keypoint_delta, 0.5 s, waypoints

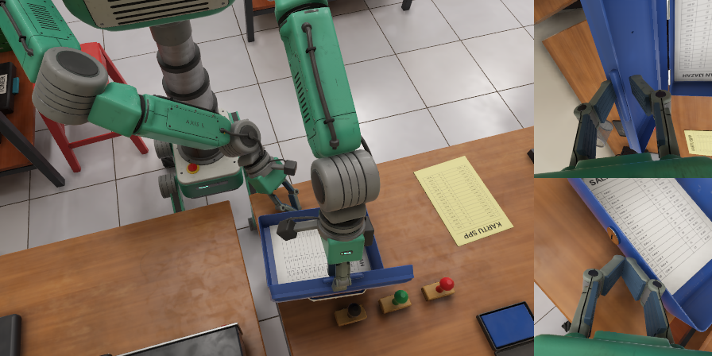R 44 866 403, 56 70 -44, -62 0 -79, 0. L 102 677 188, 5 94 -34, -13 34 93, 19. Base. Camera 897, -2 87 49, 100 2 0

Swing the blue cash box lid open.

R500500500502500503497499496 L485519612512471424509455443
